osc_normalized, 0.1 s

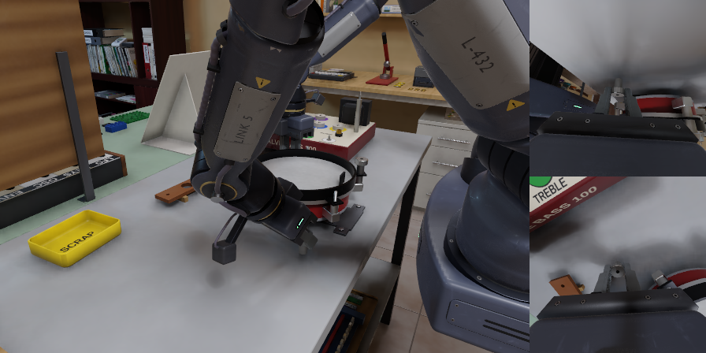R 517 -138 31, -1 -1 -100, -95 32 1, 23. L 341 170 40, -20 -64 -74, 95 -30 0, 23. Base. Camera 141 644 369, 45 -79 -40, -87 -50 1

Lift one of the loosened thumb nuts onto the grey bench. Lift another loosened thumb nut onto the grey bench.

[0.000, 0.000, 0.000, 0.000, 0.000, 0.000, 0.74, -0.004, -0.002, -0.016, -0.007, -0.001, -0.005, 0.74, 0.000, 0.000, 0.000]
